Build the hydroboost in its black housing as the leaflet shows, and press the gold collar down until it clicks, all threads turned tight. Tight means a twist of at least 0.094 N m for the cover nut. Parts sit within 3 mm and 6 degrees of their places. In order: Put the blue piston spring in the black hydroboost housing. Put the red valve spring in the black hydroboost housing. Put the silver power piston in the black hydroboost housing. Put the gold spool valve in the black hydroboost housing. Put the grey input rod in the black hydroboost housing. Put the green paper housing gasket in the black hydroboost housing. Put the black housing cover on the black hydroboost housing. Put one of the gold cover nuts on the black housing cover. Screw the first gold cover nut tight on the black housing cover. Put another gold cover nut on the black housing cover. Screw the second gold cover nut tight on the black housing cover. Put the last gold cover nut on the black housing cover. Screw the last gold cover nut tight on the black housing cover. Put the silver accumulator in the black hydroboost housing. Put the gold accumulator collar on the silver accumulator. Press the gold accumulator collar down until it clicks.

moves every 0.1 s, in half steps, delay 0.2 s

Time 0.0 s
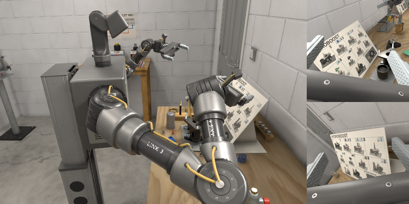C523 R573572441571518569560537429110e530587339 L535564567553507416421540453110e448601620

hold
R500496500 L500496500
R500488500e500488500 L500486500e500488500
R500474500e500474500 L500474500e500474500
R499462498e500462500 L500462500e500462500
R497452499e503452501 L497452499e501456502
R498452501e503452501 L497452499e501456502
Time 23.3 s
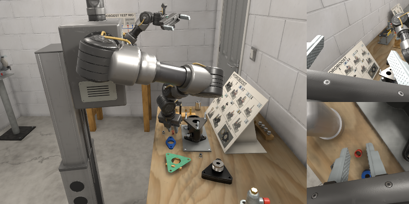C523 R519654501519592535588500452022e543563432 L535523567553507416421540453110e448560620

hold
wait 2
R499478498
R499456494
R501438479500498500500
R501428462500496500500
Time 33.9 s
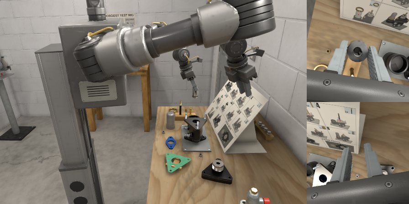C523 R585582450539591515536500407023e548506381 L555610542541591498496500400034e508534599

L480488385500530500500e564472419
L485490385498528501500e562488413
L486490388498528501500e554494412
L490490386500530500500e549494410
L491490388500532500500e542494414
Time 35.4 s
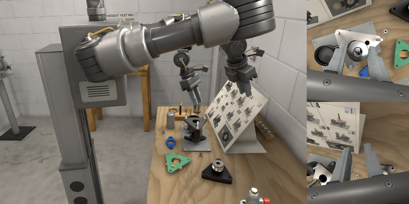C523 R585582450539591515536500407023e548506381 L547606485533591477444500417034e535524557

hold
hold
L499498503
hold
L496498502
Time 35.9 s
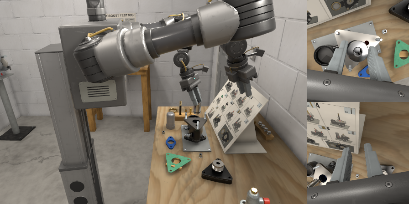C523 R585582450539591515536500407023e548506381 L547606484533591477444500417034e535524557

hold
L498498501
hold
L500512500
L497534499
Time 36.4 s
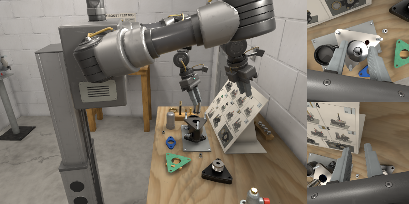C523 R585582450539591515536500407023e548506381 L546606485533591477444500417034e535524557

L496548500
L497544499499500498500
L498534501
L498524501
L498524501
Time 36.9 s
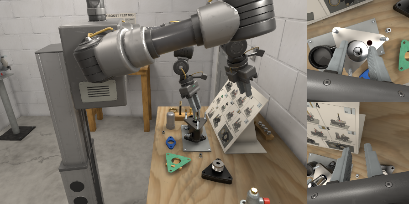C523 R585582450539591515536500407023e548506381 L546616484534591477444500417034e535532557

L498532501
L498540501
L500542500
L498532501
hold
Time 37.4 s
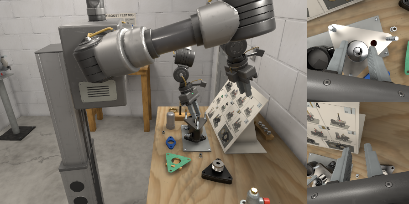C523 R585582450539591515536500407023e548506381 L546625485534591477444500417034e534540558

hold
L499496498
hold
L500500500500500500512
hold
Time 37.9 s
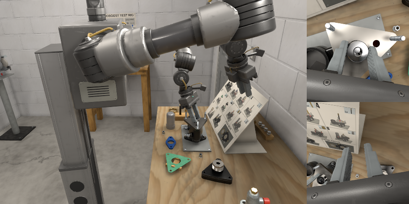C523 R585582450539591515536500407023e548506381 L546628485534591477444500417034e534544558

L498498501
hold
hold
hold
L500500500
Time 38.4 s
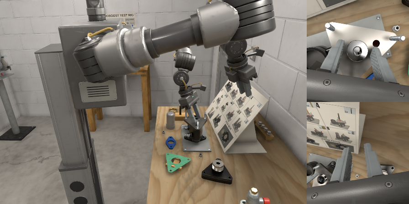C523 R585582450539591515536500407023e548506381 L546628485534591477444500417046e534544558

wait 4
L499500498
hold
hold
hold
L501476502
L502454513e502456513
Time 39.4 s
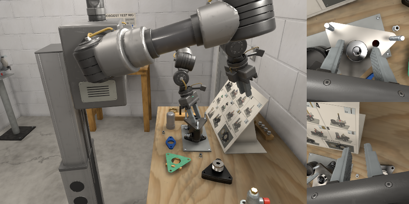C523 R585582450539591515536500407023e548506381 L546628484534591477444500417046e534545558

L502454544496500496500e481464556
L504470579493502490495e455486607
L501484600494506487500
L501492609498510487490
L504502606504512494500
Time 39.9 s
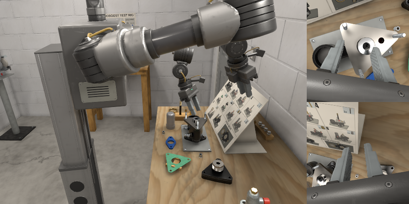C523 R585582449539591516536500407023e548506381 L547620492537589474443500418046e530539569

L508510601505512502500
L507522595504508507500
L501536591503502510500
L493544593503498510500e438508551
L489544590503496510500
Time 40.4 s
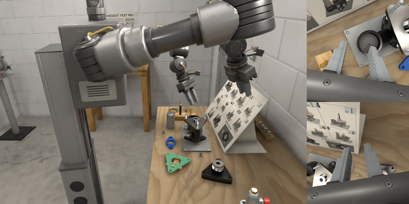C523 R585582450539591516536500407023e548506381 L549621520537589472436503423036e510541597

L489536572504496507500
L491526549503498505500
L496512524
L499504507501500502500
hold
